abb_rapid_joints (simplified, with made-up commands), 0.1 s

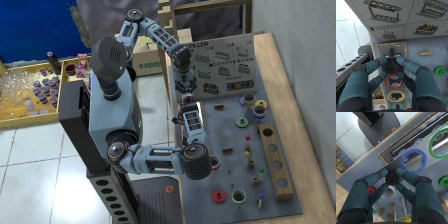R joints 105 25 -112 124 -87 70 -140, 327 -42 161, 0 -1 -100, 57 82 0, 15, tips 18 -16 131, 19 16 131, -19 16 131, -19 -15 131. L joints 80 83 -90 138 -99 84 49, 328 269 160, 0 -1 -100, 99 -12 0, 18, tips 19 16 131, 19 -18 132, -19 -16 131, -19 20 132. Torso joints 740. Base. Camera 335 -988 1601, -6 62 -79, 99 -8 -14
T_ROB_R: MoveAbsJ [104.6,25.3,-111.6,123.9,-87.4,70.4,-139.9], v10, fine, tool0;
T_ROB_R: g_MoveTo 15.4;
T_ROB_R: Set_thumb [18.3,-15.8,131.2];
T_ROB_R: Set_index [18.6,15.8,130.6];
T_ROB_R: Set_middle [-18.6,15.7,130.7];
T_ROB_R: Set_ring [-18.6,-15.4,130.6];
T_ROB_L: MoveAbsJ [79.8,82.5,-90.2,138.0,-98.5,83.6,49.1], v10, fine, tool0;
T_ROB_L: g_MoveTo 18.4;
T_ROB_L: Set_thumb [18.6,16.5,131.4];
T_ROB_L: Set_index [18.6,-18.1,131.6];
T_ROB_L: Set_middle [-18.6,-16.3,131.1];
T_ROB_L: Set_ring [-18.6,19.9,132.1];
Set_torso [740.3];
Set_base [0.0,0.0,0.0];

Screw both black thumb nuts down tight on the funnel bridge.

T_ROB_R: MoveAbsJ [103.8,25.5,-111.1,123.8,-88.0,70.9,-164.9], v40, fine, tool0;
T_ROB_R: g_MoveTo 16.0;
T_ROB_R: Set_index [18.6,16.0,130.7];
T_ROB_R: Set_middle [-18.6,15.6,130.9];
T_ROB_R: Set_ring [-18.6,-15.7,130.7];
T_ROB_L: MoveAbsJ [79.4,82.1,-90.1,138.0,-99.2,83.9,85.6], v20, fine, tool0;
T_ROB_L: g_MoveTo 16.8;
T_ROB_L: Set_thumb [19.0,16.5,131.4];
T_ROB_L: Set_index [18.6,-16.5,131.0];
T_ROB_L: Set_middle [-18.6,-15.9,131.1];
T_ROB_L: Set_ring [-18.6,16.7,131.0];
